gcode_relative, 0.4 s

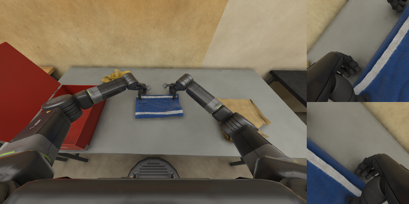R 578 -141 23, -9 -1 -100, 99 13 -9, 52, tips 15 13 124, 21 80 125, 4 81 125, -12 80 122, -28 82 110. L 574 83 23, -9 4 -100, -93 36 10, 52, tips 15 -13 124, 21 -80 125, 4 -80 125, -12 -81 121, -27 -83 109. Base. Head 0 52. Camera 80 0 600, 60 0 -80, 0 -100 0

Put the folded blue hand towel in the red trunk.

T1 G91 G1 X-1.5 Y0.1 Z-7.6 A0.0 B0.0 C0.0 S52.4
T2 G91 G1 X-1.1 Y-0.1 Z-7.5 A0.0 B0.0 C0.0 S52.0
